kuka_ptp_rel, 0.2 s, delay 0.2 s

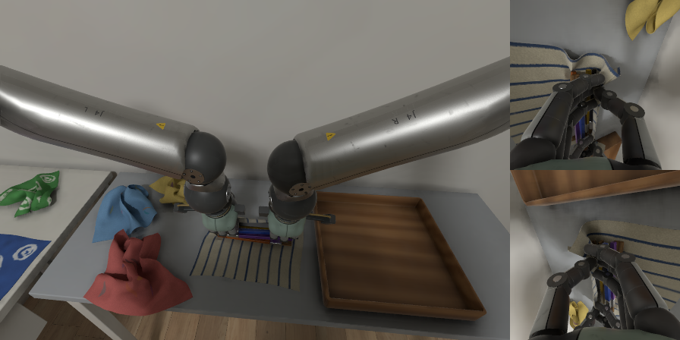R joints 116 10 -119 117 -64 -12 14, 520 -30 47, 44 -1 -90, -90 0 -44, 0, tips 0 -6 144, 23 -7 143, 0 10 148, -23 0 144. L joints 113 27 -117 123 -67 -18 3, 524 112 44, 44 0 -90, 90 -1 44, 0, tips 0 8 144, 23 5 143, 0 -9 148, -23 0 145. Torso joints 616. Base. Camera 139 8 551, 75 7 -65, 9 -100 0

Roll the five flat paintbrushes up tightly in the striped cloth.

R: PTP_REL {A1 0.08, A2 -0.07, A3 0.10, A4 0.39, A5 -0.18, A6 -0.29, A7 0.72}
L: PTP_REL {A1 0.54, A2 -0.19, A3 -0.54, A4 0.40, A5 0.42, A6 -0.08, A7 0.43}
